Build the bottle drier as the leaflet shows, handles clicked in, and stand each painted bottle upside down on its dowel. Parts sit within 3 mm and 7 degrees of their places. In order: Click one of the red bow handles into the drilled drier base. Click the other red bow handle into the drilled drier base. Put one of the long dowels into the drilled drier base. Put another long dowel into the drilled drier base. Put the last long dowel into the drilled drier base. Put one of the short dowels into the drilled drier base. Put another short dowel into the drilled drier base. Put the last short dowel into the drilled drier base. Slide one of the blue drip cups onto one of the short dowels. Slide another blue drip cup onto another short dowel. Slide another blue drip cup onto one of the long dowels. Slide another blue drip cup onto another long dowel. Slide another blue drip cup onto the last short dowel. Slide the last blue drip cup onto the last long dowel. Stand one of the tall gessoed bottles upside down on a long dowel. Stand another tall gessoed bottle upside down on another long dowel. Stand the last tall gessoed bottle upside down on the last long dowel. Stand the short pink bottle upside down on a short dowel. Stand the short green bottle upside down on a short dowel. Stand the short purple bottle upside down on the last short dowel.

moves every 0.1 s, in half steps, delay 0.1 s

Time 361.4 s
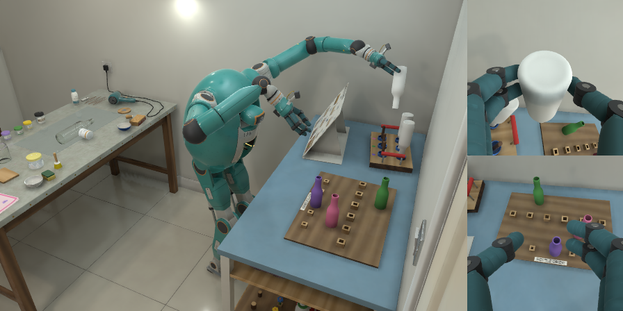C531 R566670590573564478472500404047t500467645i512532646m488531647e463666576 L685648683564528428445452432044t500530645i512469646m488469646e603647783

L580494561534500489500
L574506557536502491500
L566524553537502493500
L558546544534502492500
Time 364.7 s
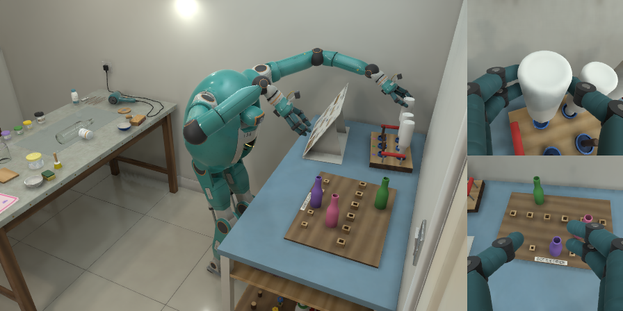C531 R566670590573564478472500404047t500467645i512532646m488531647e463667576 L710695703567551447439499421044t500530645i512469646m488469646e610661776

L498536501
L500518500
L500506500
hold
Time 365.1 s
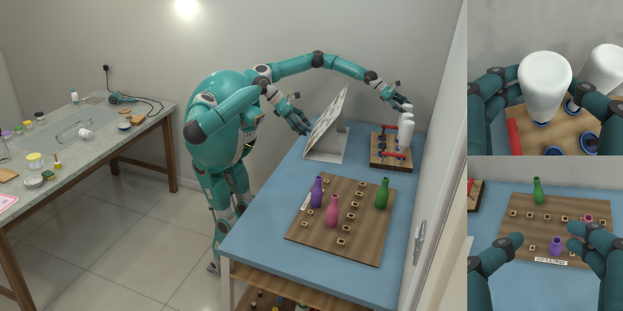C531 R566670590573564478472500404047t500467645i512532646m488531647e463667576 L710704703567551447438499421044t500530645i512469646m488469646e610664776

hold
hold
hold
L502502499
L502508499
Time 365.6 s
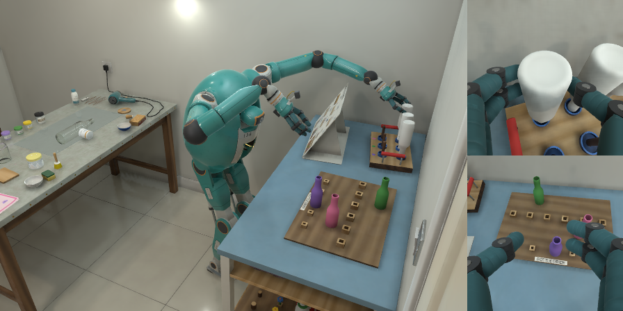C531 R566670590573564478472500404047t500467645i512532646m488531647e463667576 L710704703567551447438499421044t500530645i512469646m488469646e610664776

L502510499
L500508500
L500506500
L498506501
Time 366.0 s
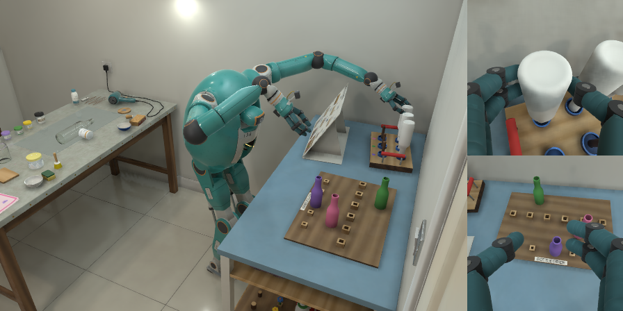C531 R566670590573564478472500404047t500467645i512532646m488531647e463667576 L711706703567551447438499421044t500530645i512469646m488469646e611665776

L500506500
hold
hold
L500506500
